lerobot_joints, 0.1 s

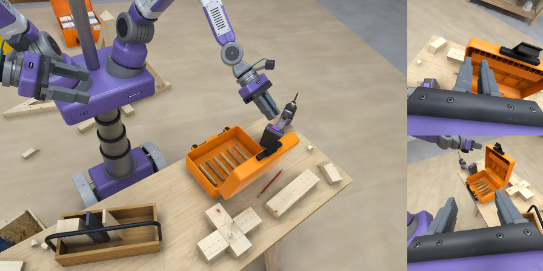R joints 12 0 0 108 49 69 78, 418 -138 453, 30 85 -43, 94 -34 -2, 68. L joints 4 24 -10 102 36 -13 131, 631 342 298, 83 19 -52, 22 -97 1, 16. Torso joints 360. Camera 967 -233 905, -48 43 -77, 58 81 9
{"right_j1.pos": 11.8, "right_j2.pos": -0.4, "right_j3.pos": 0.0, "right_j4.pos": 107.5, "right_j5.pos": 48.6, "right_j6.pos": 69.0, "right_j7.pos": 78.5, "right_grip.pos": 72, "left_j1.pos": 4.1, "left_j2.pos": 24.1, "left_j3.pos": -9.7, "left_j4.pos": 102.4, "left_j5.pos": 36.0, "left_j6.pos": -12.6, "left_j7.pos": 131.3, "left_grip.pos": 17, "t1.pos": 360.5}

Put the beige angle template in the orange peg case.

{"right_j1.pos": 11.4, "right_j2.pos": 0.4, "right_j3.pos": 0.4, "right_j4.pos": 110.4, "right_j5.pos": 50.0, "right_j6.pos": 58.5, "right_j7.pos": 81.2, "right_grip.pos": 72, "left_j1.pos": 2.0, "left_j2.pos": 25.2, "left_j3.pos": -17.8, "left_j4.pos": 98.2, "left_j5.pos": 43.3, "left_j6.pos": -9.9, "left_j7.pos": 128.1, "left_grip.pos": 17, "t1.pos": 360.5}
